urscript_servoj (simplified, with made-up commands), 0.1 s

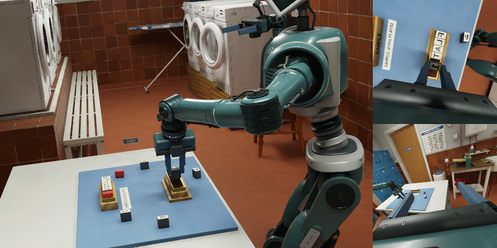R joints 7 44 69 133 -67 89 -6, 294 -355 407, 78 61 -9, 62 -79 0, 110. L joints 70 80 -78 118 -87 69 -31, 393 302 90, 12 -29 -95, -92 -39 0, 27. Torso joints 412. Base. Camera 21 1641 617, 23 -93 -27, -97 -22 -8
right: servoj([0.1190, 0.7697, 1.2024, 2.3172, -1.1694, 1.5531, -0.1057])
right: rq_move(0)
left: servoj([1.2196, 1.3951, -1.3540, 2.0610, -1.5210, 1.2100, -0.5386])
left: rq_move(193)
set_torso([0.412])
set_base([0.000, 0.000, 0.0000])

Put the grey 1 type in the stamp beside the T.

left: servoj([1.2142, 1.3923, -1.3570, 2.0561, -1.5256, 1.2034, -0.5427])
left: rq_move(254)
set_base([0.000, 0.000, 0.0001])
